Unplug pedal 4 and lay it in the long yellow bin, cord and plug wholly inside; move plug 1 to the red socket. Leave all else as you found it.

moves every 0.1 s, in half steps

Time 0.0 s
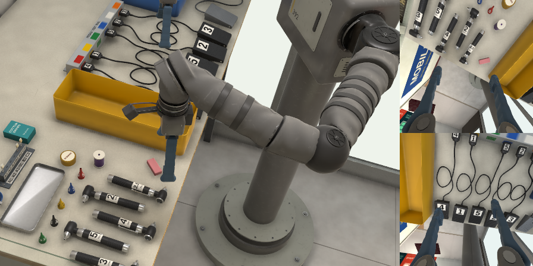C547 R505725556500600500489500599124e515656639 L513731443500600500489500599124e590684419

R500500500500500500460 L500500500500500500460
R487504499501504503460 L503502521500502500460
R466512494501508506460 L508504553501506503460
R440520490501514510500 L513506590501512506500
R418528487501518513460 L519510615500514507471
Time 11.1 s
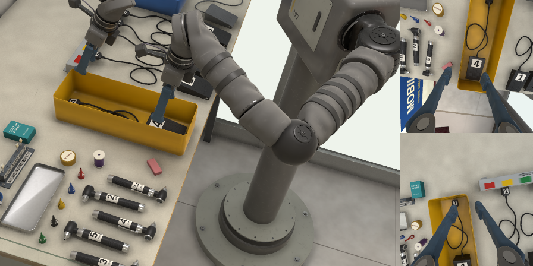C547 R453738529467594508526500597046e511665598 L508730483485599504526500597077e578691428

R532510638498500489500 L481468426
R532514638498500489500
R529526636499500490500
R525542626499500490500
R513574597
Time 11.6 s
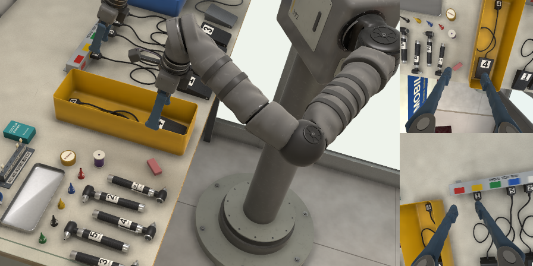C547 R459742556473596507526501597046e511665626 L506726474485599504526500596077e581689426

R501602565
R492610535
R486600517
R486578510
R488560504
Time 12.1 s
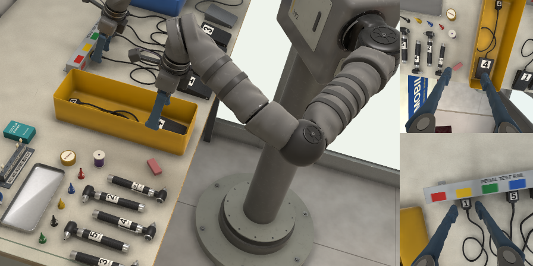C547 R458759564475597507526500597046e510675631 L506726474485599504526500597077e581689426

R491538503
R494520501
hold
R500502500500500500460
R500500500500500500460
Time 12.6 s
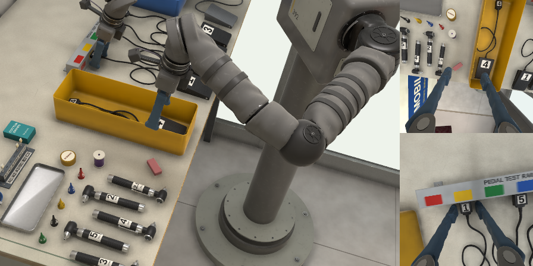C547 R457765564475597507526500597046e510678630 L506726474485599504526500597077e581689426

R500500500500500500460
hold
R500500500500500500460
R500500500500500500476
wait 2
R504500498
R509502494
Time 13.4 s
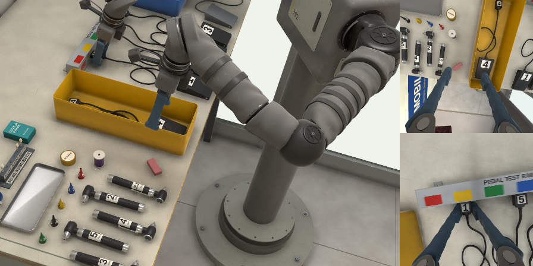C547 R457766564475597507526500597022e510678631 L506726474485599504526500597077e581689426

R514502493
R518502490
R525502490
R529500485
R524500463
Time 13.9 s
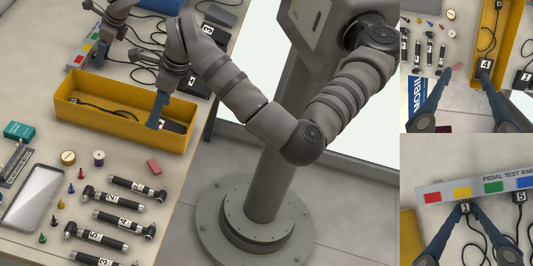C547 R458766564475596507526500596022e510678631 L506726474485599504526500597077e581689426

R508498441
R491500422
R481498419
R478500438
R478500464499500502500
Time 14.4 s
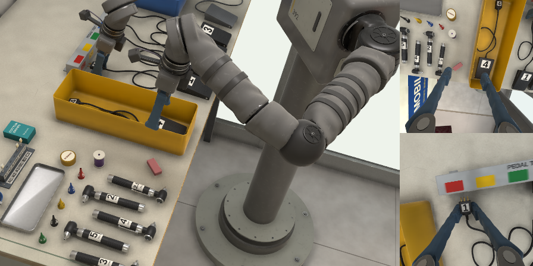C547 R458765550476597507526499597022e509678618 L506726474485599504526500597077e581689426

R484500485
hold
R497500498
hold
hold
R497502501501500503500
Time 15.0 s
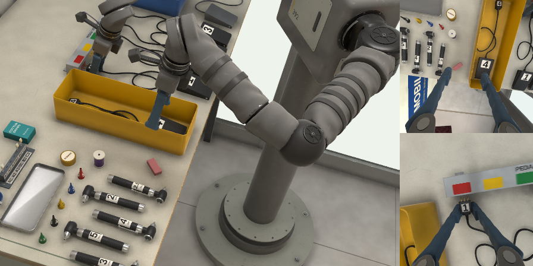C547 R456765548475597507526500597022e509679616 L506726474485599504526500597077e581689426

R496502502501498503500
R494504501501498503500
R494502501
R492502502
R491500503
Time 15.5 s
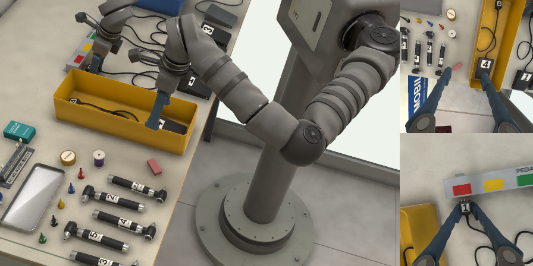C547 R455766549473596507525500597022e509679616 L506726474485599504526500597077e581689426

R488500504
R487498506
R481498507
R480498509
R477496509
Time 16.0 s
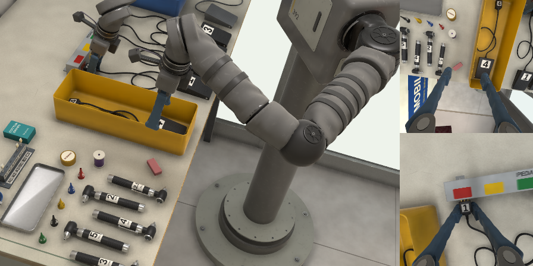C547 R454766549474596507525500597022e509679615 L506726473485599504526500597077e581689426

R475496510
R475496510
R477496509
R488498504
R494498501
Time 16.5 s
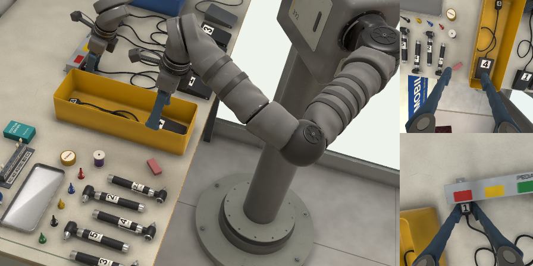C547 R452766550475596507525500597021e509680615 L506726474485599504526500597077e581689426

R500500500e500506504
R502500497
R504500498
hold
hold
hold
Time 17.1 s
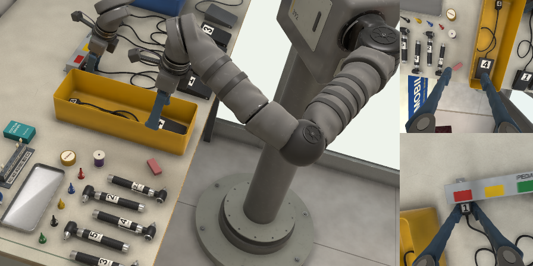C547 R452766550474596507525500597021e509680615 L506726474485599504526500597077e581689426

R504500498499500502525
hold
hold
hold
hold
R500500500
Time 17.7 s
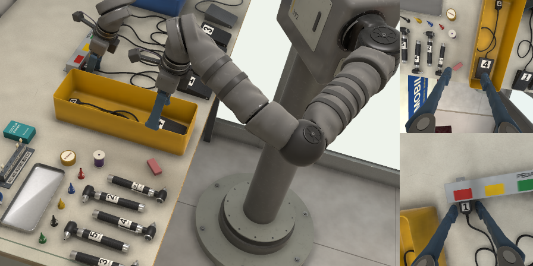C547 R453766549473596507525500597047e509680616 L506726473485599504526500597077e581689426

R504486498
R511462498
R519432496
R528408494
R534394491
